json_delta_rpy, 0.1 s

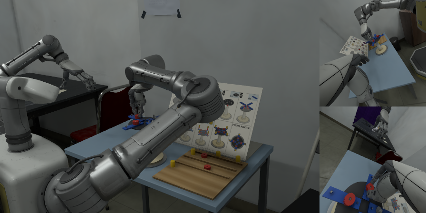R 558 78 186, -1 -1 -100, 25 97 -1, 8, tips 16 33 134, 18 67 136, 7 47 69, -11 45 61. L 509 448 235, 0 -1 -100, -36 93 0, 104, tips 6 35 118, 25 -136 118, 7 -137 118, -12 -138 114. Base. Camera -252 -830 611, 68 66 -31, 68 -73 -5

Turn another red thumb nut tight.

{"right": {"position": {"x": -0.4, "y": -0.2, "z": -0.1}, "rotation": {"roll": -0.1, "pitch": 0.3, "yaw": -11.4}, "grip": 0.00}}
